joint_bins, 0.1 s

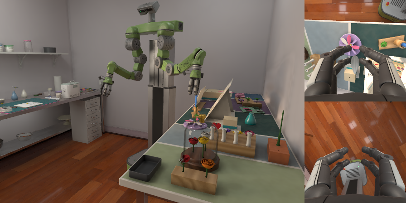R joints 0 -37 43 109 142 115 -116, 420 -197 115, 37 0 -93, -20 -98 -8, 31, tips 18 -24 146, 18 23 147, -18 23 147, -18 -23 147. L joints 71 -17 79 57 74 -150 16, 262 579 203, 20 0 -98, -92 -34 -19, 18, tips 18 17 146, 18 -17 146, -18 -18 146, -18 18 146. Torso joints 811. Base. Camera 1422 1248 437, -73 -65 -22, -67 75 1

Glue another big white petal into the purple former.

128 125 132 126 128 127 129 64 128 128 128 128 128 128 128 128 128 128 128 128 124 140 113 119 122 130 101 35 128 128 128 128 128 128 128 128 128 128 128 128 127 128 128 128
